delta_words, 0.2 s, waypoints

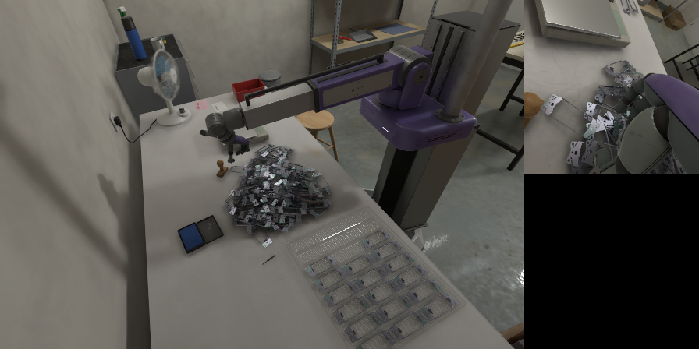R -165 711 882, 0 99 -16, 49 14 86, 30, tips 16 13 109, 15 81 110, 6 36 87, -8 31 78, -18 32 70. Base. Camera 819, -6 68 73, 100 9 0

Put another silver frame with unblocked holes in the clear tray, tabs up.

R left 11 down 10 away 8 tipaway 3 ccw 1 close 7t501506496i501496495m499500500r500500499l501500500
